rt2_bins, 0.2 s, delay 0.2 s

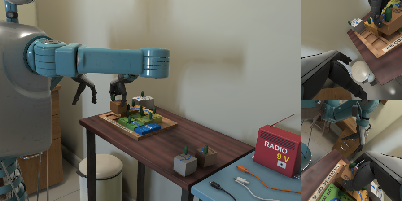R 468 -141 100, 0 0 -100, 13 99 0, 30, tips 16 16 124, 15 77 125, 7 45 63. L 435 44 58, -17 0 -99, -99 0 17, 96, tips 15 12 123, 21 -106 124, 4 -106 125. Base. Camera -431 -1052 559, 73 60 -33, 64 -76 5

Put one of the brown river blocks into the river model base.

0 128 128 119 128 128 128 214 128 128 128 128 128 128 128 128 128 128 128 128 128 128 128 0 128 128 128 128 128 128 128 128 128 128 128 128
